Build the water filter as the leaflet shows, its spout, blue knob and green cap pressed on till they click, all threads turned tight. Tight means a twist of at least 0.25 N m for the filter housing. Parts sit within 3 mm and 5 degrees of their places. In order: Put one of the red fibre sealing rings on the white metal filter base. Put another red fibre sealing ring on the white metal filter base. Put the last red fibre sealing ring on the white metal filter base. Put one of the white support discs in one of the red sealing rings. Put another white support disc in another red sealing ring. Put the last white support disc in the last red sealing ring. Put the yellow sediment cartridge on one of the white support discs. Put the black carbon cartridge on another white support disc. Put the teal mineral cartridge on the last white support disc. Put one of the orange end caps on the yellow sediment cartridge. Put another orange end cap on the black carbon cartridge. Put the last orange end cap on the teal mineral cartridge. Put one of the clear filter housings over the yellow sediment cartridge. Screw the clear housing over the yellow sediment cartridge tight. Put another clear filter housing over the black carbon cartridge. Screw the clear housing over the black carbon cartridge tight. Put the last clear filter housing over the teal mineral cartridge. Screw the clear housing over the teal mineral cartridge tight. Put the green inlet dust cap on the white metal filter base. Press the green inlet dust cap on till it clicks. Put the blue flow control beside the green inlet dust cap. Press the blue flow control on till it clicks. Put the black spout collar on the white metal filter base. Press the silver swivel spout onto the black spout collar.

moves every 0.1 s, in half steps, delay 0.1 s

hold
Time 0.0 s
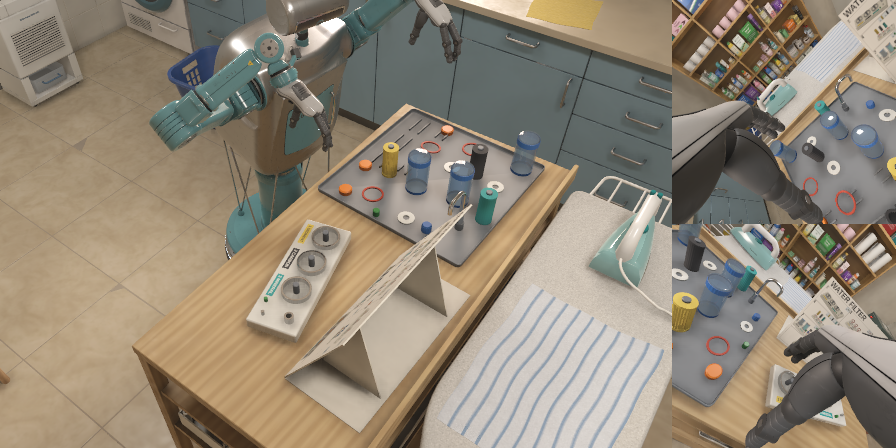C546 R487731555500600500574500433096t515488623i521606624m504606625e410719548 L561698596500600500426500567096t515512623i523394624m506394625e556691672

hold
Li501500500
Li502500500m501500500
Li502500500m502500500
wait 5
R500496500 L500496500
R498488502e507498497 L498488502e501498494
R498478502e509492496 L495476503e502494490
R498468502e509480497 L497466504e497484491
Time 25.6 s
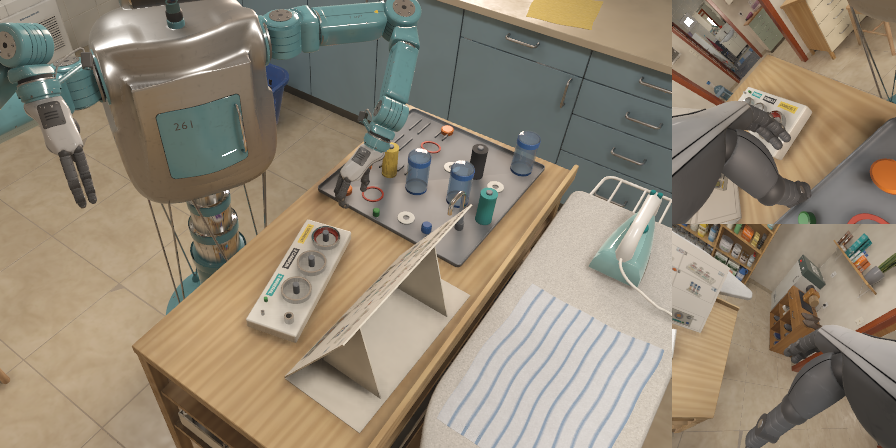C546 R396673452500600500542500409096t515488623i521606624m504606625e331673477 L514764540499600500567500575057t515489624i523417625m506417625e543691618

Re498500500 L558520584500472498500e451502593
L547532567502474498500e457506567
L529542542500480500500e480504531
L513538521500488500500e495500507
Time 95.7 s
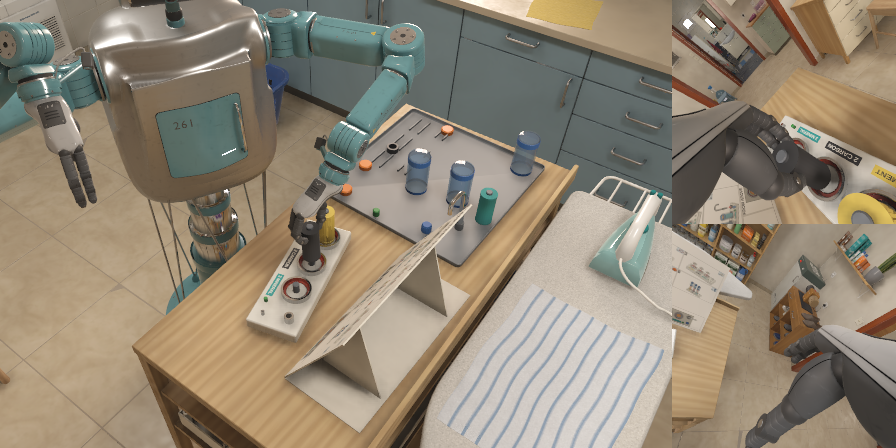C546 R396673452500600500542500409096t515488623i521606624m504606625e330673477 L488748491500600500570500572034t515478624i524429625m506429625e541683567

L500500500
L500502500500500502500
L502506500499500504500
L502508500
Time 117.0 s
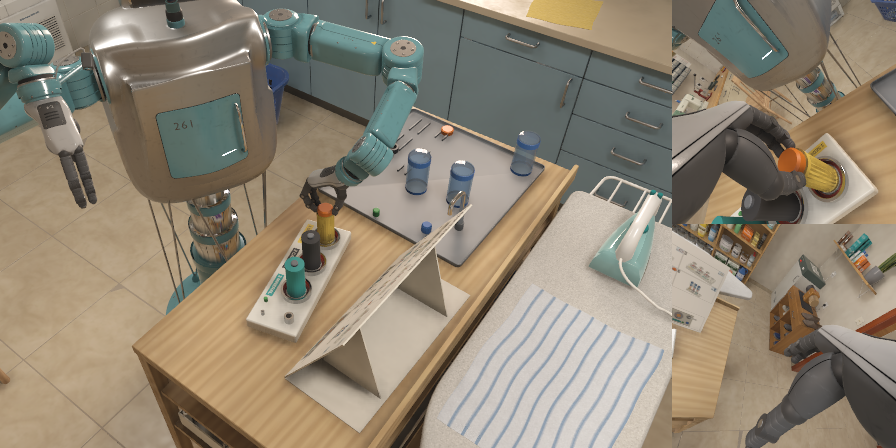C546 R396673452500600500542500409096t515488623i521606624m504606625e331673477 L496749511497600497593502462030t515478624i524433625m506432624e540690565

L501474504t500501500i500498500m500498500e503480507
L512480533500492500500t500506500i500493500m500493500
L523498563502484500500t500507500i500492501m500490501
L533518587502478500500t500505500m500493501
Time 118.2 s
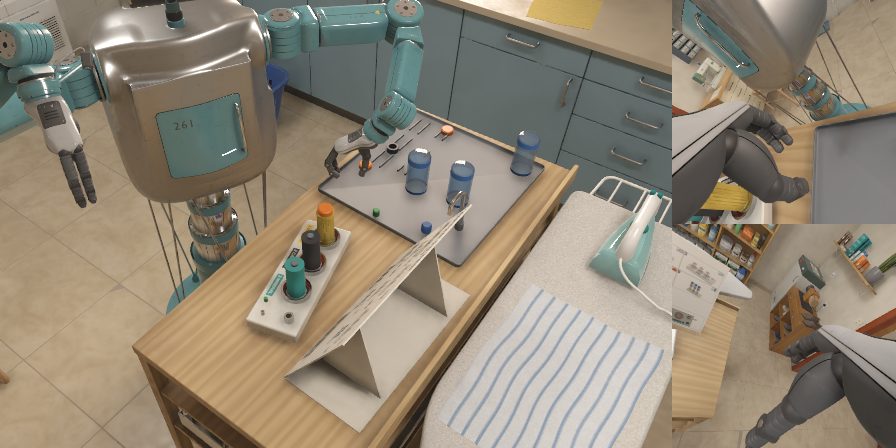C546 R396673452500600500542500409096t515488623i521606624m504606625e331673477 L511758553499600498600501498046t515484624i524424626m506423625e543690617

L535534598502476498500e454496597
L535536596502476500500e449498588
L534536592502478500500
L526536570502482498500
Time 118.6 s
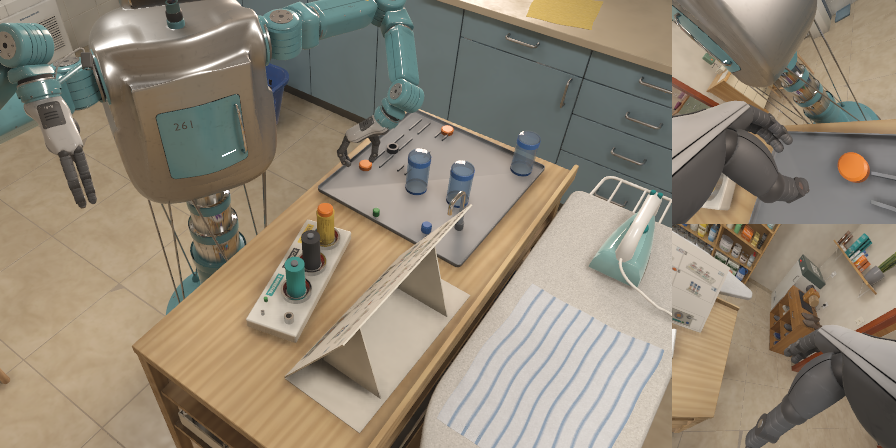C546 R395673452500600500542500409096t515488623i521606624m504606625e331673477 L519765574499600499599501515047t515484624i524422626m506422625e533689638

L516536546502488498500
L509524520
L503510507500498500500
hold
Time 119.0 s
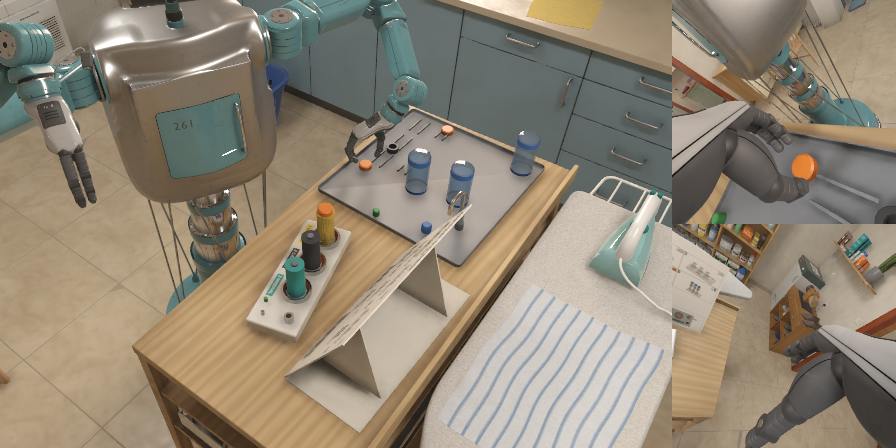C546 R396673452500600500542500409096t515488623i521606624m504606625e331673477 L523772585500600499597500524047t515484624i524423626m506422625e528688644

hold
hold
L500516498
L500530498502500498500
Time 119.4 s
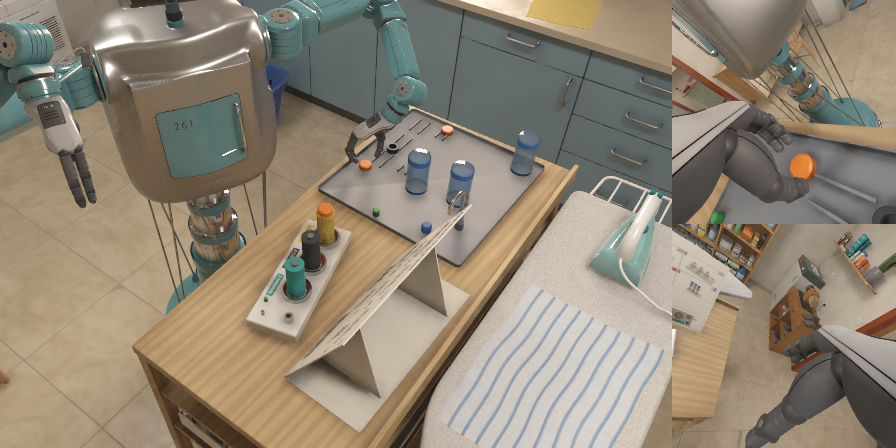C546 R395673452500600500542500409096t515488623i521606624m504606625e331673477 L523772585500600499597500525047t515484624i524423626m506422625e528688644

L500532498
L500524500
L500514500
hold
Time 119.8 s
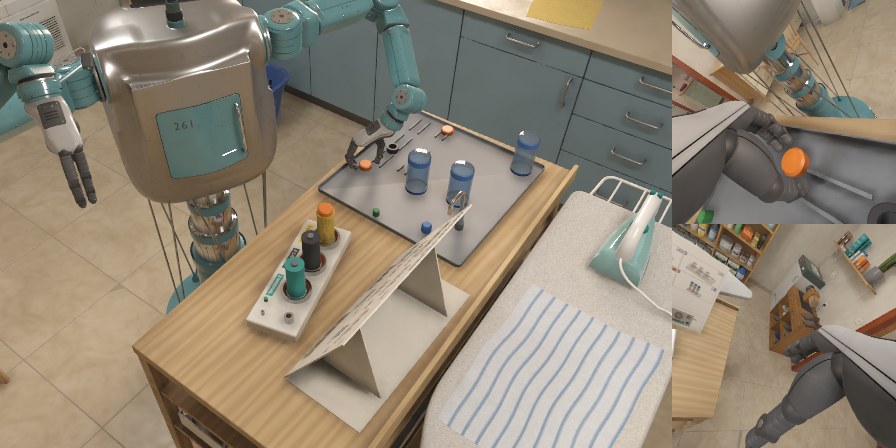C546 R396673452500600500542500409096t515488623i521606624m504606625e331673477 L523778585501600500597499525047t515484624i524423626m506422625e531688641

hold
hold
Lt500494500i500506500m500505500
Lt500489500i500512500m500511500
Lt500488500i500513500m500512500
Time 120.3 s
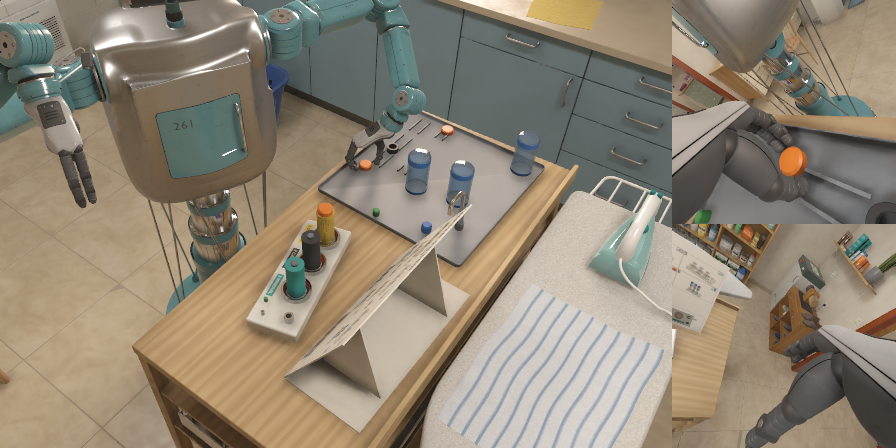C546 R396673452500600500542500409096t515488623i521606624m504606625e331673477 L523779585501600500597499525041t515482624i524426626m506425625e531689641

Lt500489500i500506500m500511500
Lt500498499m500500499
Lt501490497i499505498m500502498
Lt502482495i498509497m500506497
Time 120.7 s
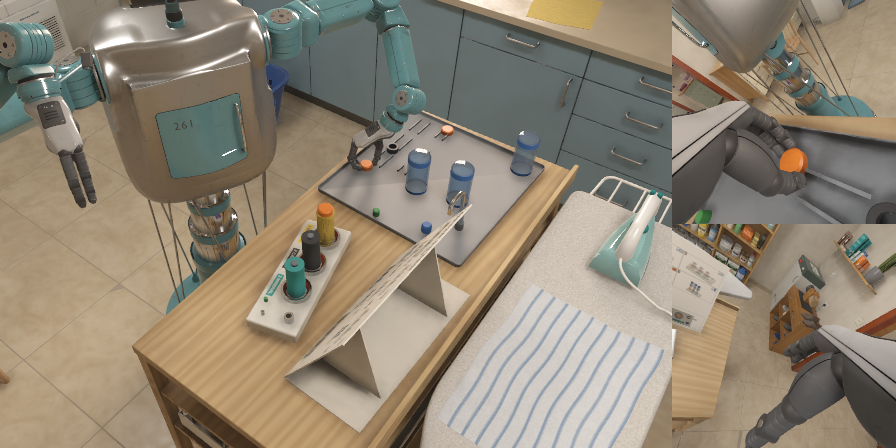C546 R395673452500600500542500409096t515488623i521606624m504606625e331673477 L523779585501600500597499525030t515477625i525432626m506431626e531689641

Lt502480495i498510497m500508497
L498492500i498511497m500509497
L498476498t502481495
L493458481
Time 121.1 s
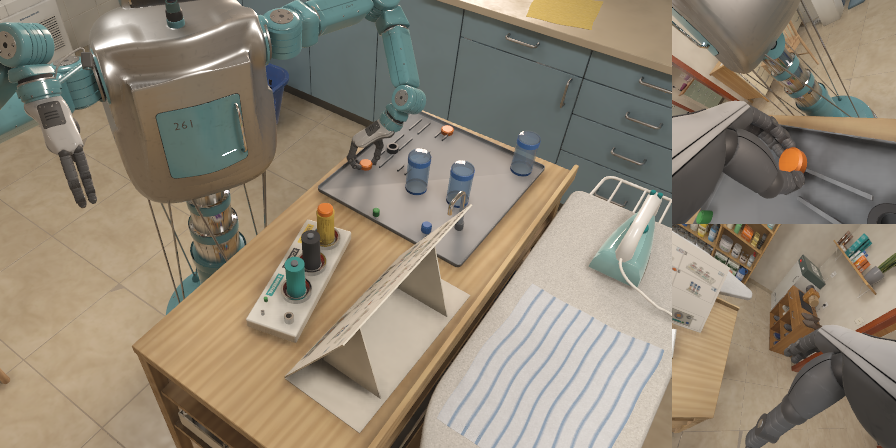C546 R396673452500600500542500409096t515488623i521606624m504606625e331673477 L523777585501600500597499525028t515475624i524432625m506432625e531688641

L484444452500498502500
L473442426
L465446410500496500500
L463452404500496500500
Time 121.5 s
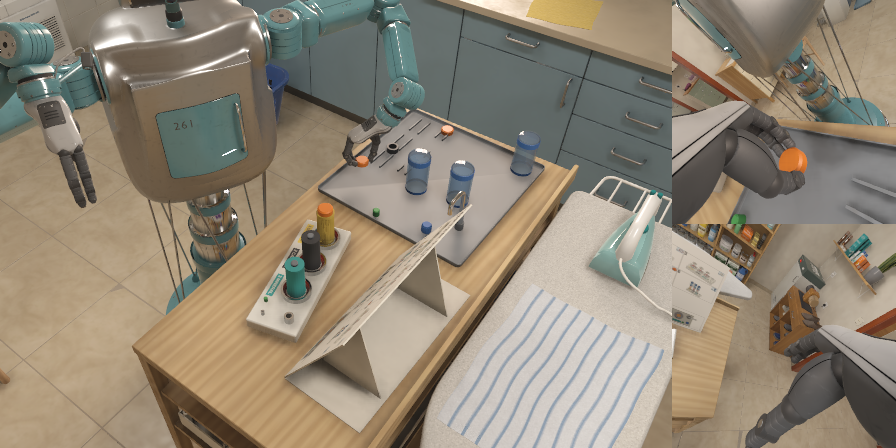C546 R395673452500600500542500409096t515488623i521606624m504606625e331673477 L519766573500600500597500526028t515475624i524433625m506432625e532688640

L463454400
L464454398500498502500
L463454400500496502500
L463454400498496500500
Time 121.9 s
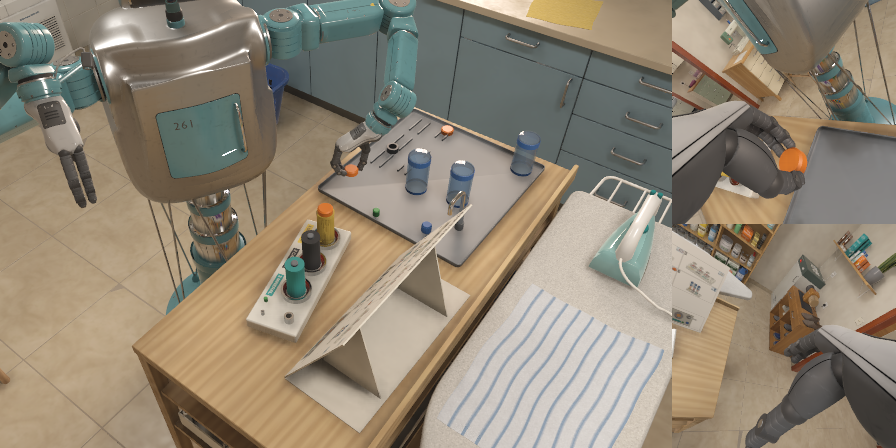C546 R396673452500600500542500409096t515488623i521606624m504606625e331673477 L511756552500600501596500528028t515475624i524433625m506432625e540689625

L463454400498496500500
L463454400e520488400
L463454402500496502500e512482399
L463454402498496500500e504480397
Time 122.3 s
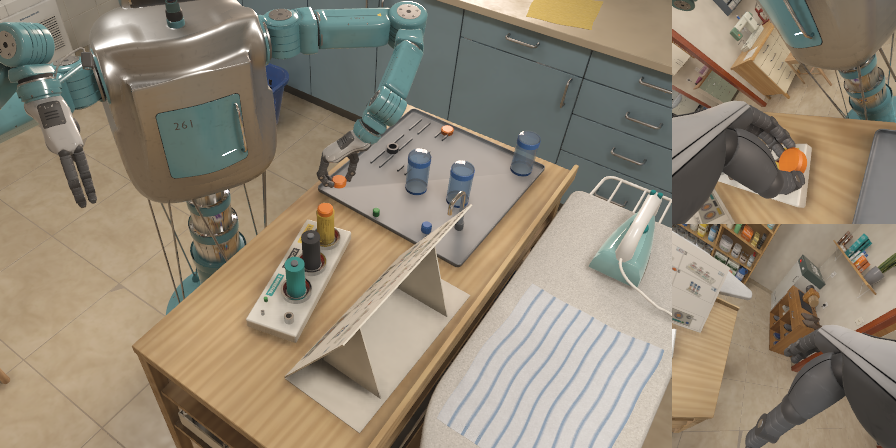C546 R396673452500600500542500409096t515488623i521606624m504606625e331673477 L503747531500600501595500530028t515475624i524433625m506432625e546689605

L463454400498496500500e498480400
L464458398
L462464398498496502500
L461484399
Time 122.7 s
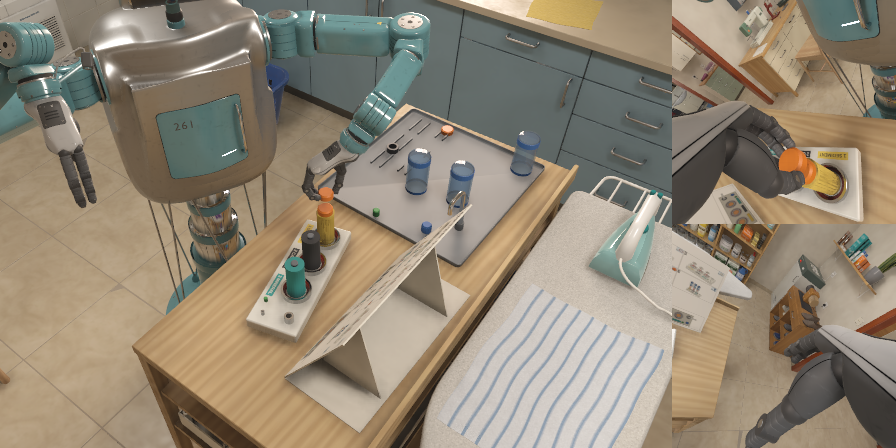C546 R396673452500600500542500409096t515488623i521606624m504606625e331673477 L495737510500600500595500532028t515475624i524433625m506432625e545684583

L463510400498496500500
L472536422e470510421
L484554456500498500500e480518454
L495550485t503481495
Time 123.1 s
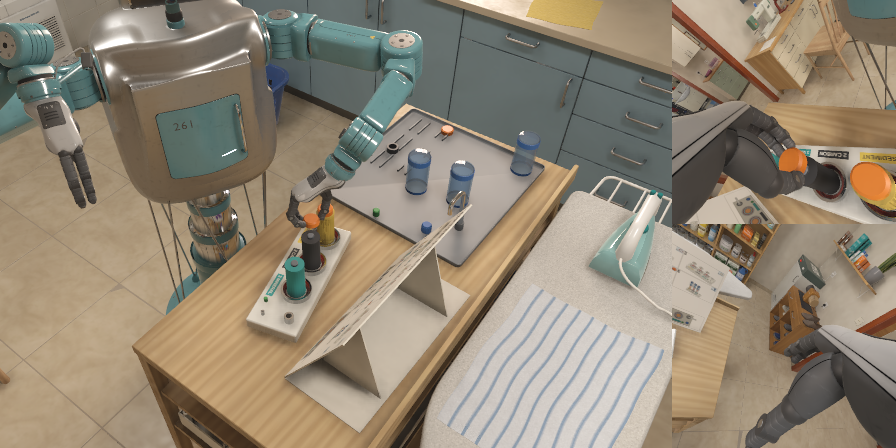C546 R395673452500600500542500409096t515488623i521606624m504606625e331673477 L488741492500600500594500534028t515475624i524433625m506432625e539685563

L500528498
hold
hold
hold
L502502500
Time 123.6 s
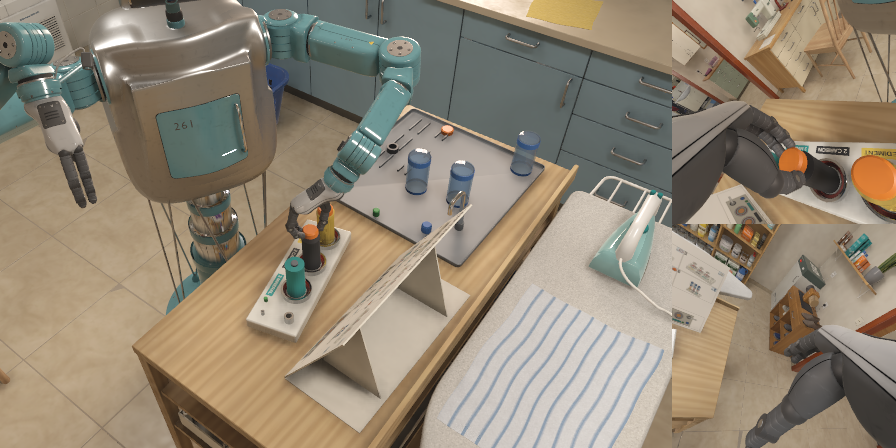C546 R395673452500600500542500409096t515488623i521606624m504606625e331673477 L488746491500600500594500535028t515476624i524432625m506432625e538687561

L502506500502500500500
L502510500
L500510500
L500510500
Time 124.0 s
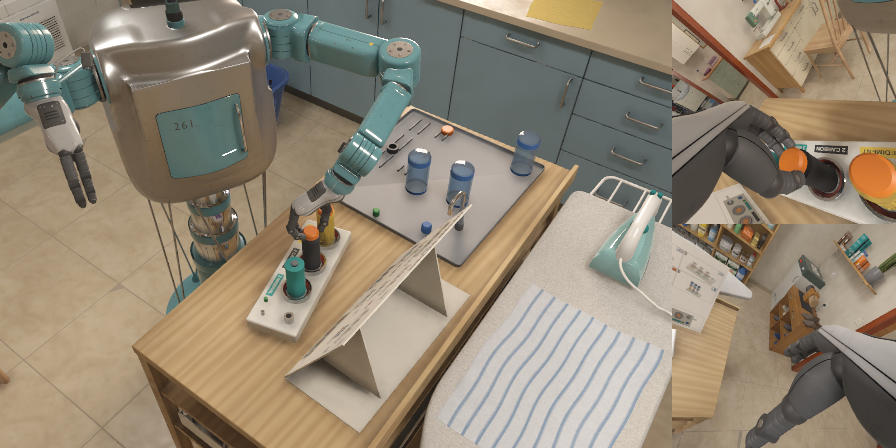C546 R395673452500600500542500409096t515488623i521606624m504606625e331673477 L488747491499600501594500535028t515476624i524432625m506432625e538688561

L500508500
hold
L500506500
hold
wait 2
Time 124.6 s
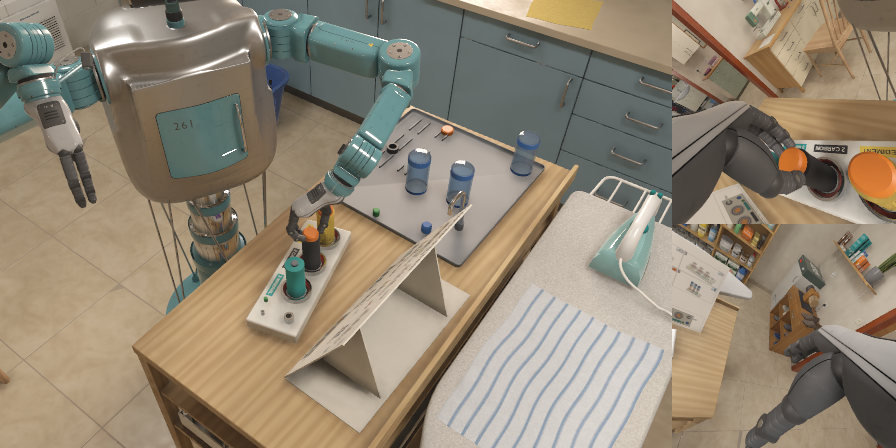C546 R395673452500600500542500409096t515488623i521606624m504606625e331673477 L488748491499600501594500535028t515476624i524433625m506432625e538689561

Lt503471490i498516495m499513495
L502504500498498500500t504466487i497519494m499516494
L502510502t504465486
L502514502500500500500i497520494
L502520502
L502524502
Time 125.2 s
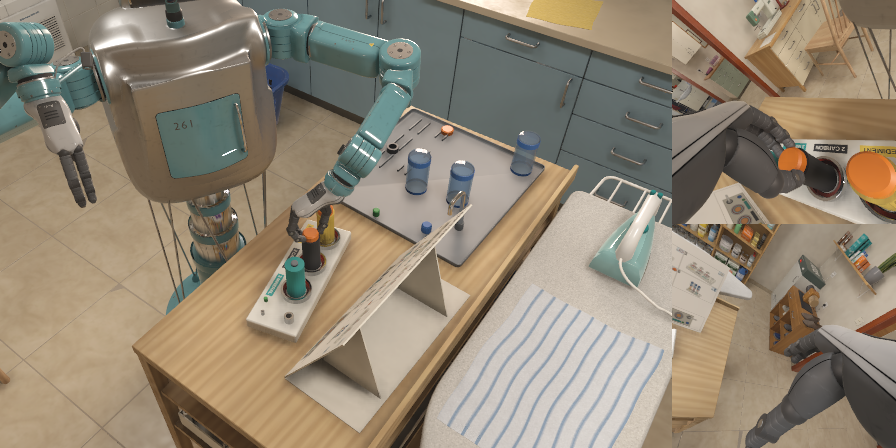C546 R395673452500600500542500409096t515488623i521606624m504606625e331673477 L488749491499600500593501536027t515474624i524432626m506432625e538689561

L503528505
L505530505
L505532505
hold
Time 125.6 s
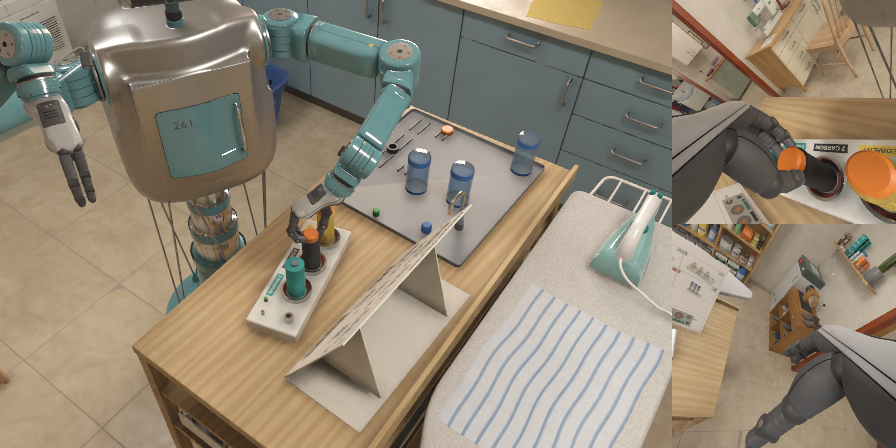C546 R395673453500600500542500409096t515488623i521606624m504606625e331673477 L488749491499600499593502536027t515475624i525433626m506433624e538690562

L505530505
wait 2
L504514503502500498500t501481495i498509498m500508498
L502500500500500500500t500499500i500500501m500501500
L500498500t500501500i500499500m500499500
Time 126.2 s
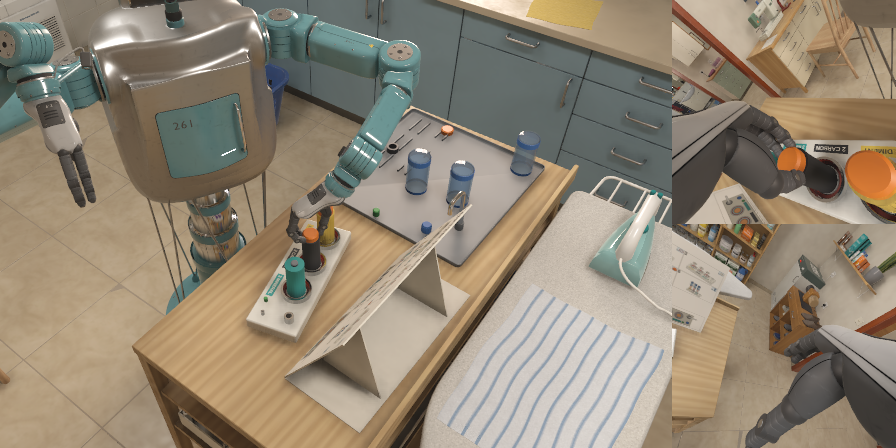C546 R395673452500600500542500409096t515488623i521606624m504606625e331673477 L488749491498600499593502536027t515475624i525434625m506433624e538690562

L500496500t500501500i500499500m500499500
L500484500t500501499i500498499m500498499e500484500
L501466504498498500500t500502500i500498500m500498500
L510446524500488500500t500508500i500491500m500491501
